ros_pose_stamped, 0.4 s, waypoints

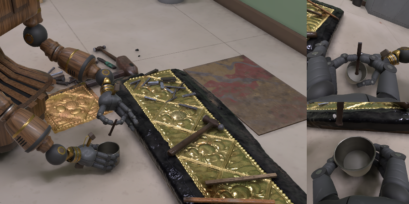R 481 -1 38, 47 76 -45, 85 -53 -1, 83, tips 0 -57 145, 23 43 147, 0 44 147, -23 44 147. L 504 30 169, 53 -77 -36, -74 -63 24, 4, tips 0 13 129, 23 -78 145, 0 -8 131, -23 -80 145. Camera 1115 -1171 1136, -30 79 -54, 94 35 0
right_pose: {position: {x: 0.4810, y: -0.0013, z: 0.0378}, orientation: {x: -0.747, y: -0.412, z: -0.455, w: 0.256}}
right_gripper: {position: 0.0833}
right_thumb: {thumb_x: 0.0000, thumb_y: -0.0566, thumb_z: 0.1447}
right_index: {index_x: 0.0230, index_y: 0.0431, index_z: 0.1467}
right_middle: {middle_x: 0.0000, middle_y: 0.0444, middle_z: 0.1466}
right_ring: {ring_x: -0.0230, ring_y: 0.0436, ring_z: 0.1467}
left_pose: {position: {x: 0.5042, y: 0.0296, z: 0.1689}, orientation: {x: 0.774, y: -0.286, z: 0.463, w: 0.324}}
left_gripper: {position: 0.0038}
left_thumb: {thumb_x: 0.0000, thumb_y: 0.0132, thumb_z: 0.1291}
left_index: {index_x: 0.0230, index_y: -0.0777, index_z: 0.1452}
left_middle: {middle_x: 0.0000, middle_y: -0.0083, middle_z: 0.1307}
left_ring: {ring_x: -0.0230, ring_y: -0.0801, ring_z: 0.1445}

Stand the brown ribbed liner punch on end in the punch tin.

right_pose: {position: {x: 0.4809, y: -0.0013, z: 0.0379}, orientation: {x: -0.747, y: -0.412, z: -0.455, w: 0.257}}
right_gripper: {position: 0.0687}
right_thumb: {thumb_x: 0.0000, thumb_y: -0.0419, thumb_z: 0.1452}
right_index: {index_x: 0.0230, index_y: 0.0351, index_z: 0.1465}
right_middle: {middle_x: 0.0000, middle_y: 0.0354, middle_z: 0.1459}
right_ring: {ring_x: -0.0230, ring_y: 0.0356, ring_z: 0.1465}
left_pose: {position: {x: 0.5107, y: 0.0125, z: 0.1519}, orientation: {x: 0.774, y: -0.268, z: 0.474, w: 0.323}}
left_gripper: {position: 0.0000}
left_thumb: {thumb_x: 0.0000, thumb_y: 0.0084, thumb_z: 0.1258}
left_index: {index_x: 0.0230, index_y: -0.0774, index_z: 0.1453}
left_middle: {middle_x: 0.0000, middle_y: -0.0004, middle_z: 0.1263}
left_ring: {ring_x: -0.0230, ring_y: -0.0798, ring_z: 0.1447}
